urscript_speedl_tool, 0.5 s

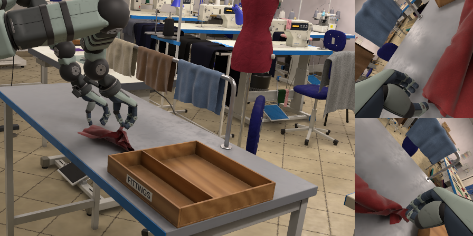R -122 444 1314, 0 100 -1, 89 0 46, 0, tips 13 38 102, 18 47 105, 3 45 104, -11 43 102. L -231 511 1506, -2 100 -1, -90 -2 -43, 32, tips 13 -18 105, 17 -62 105, 4 -61 105, -10 -61 102. Base. Camera 1354, 3 30 95, 100 -9 0

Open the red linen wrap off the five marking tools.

speedl(in_tool([0.000, 0.000, 0.000, 0.00, 0.00, 0.00]), a=5) # right
rq_move(255) # right
set_thumb([0.000, 0.000, 0.000]) # right
set_index([0.000, 0.000, 0.000]) # right
set_middle([0.000, 0.000, 0.000]) # right
set_ring([0.000, 0.000, 0.000]) # right
speedl(in_tool([0.050, 0.073, -0.046, 0.29, 0.01, -0.02]), a=5) # left
rq_move(180) # left
set_thumb([0.000, -0.011, 0.000]) # left
set_index([0.000, 0.004, 0.000]) # left
set_middle([0.000, 0.008, 0.000]) # left
set_ring([0.000, 0.003, 0.000]) # left
set_base([0.000, 0.000, 0.000])
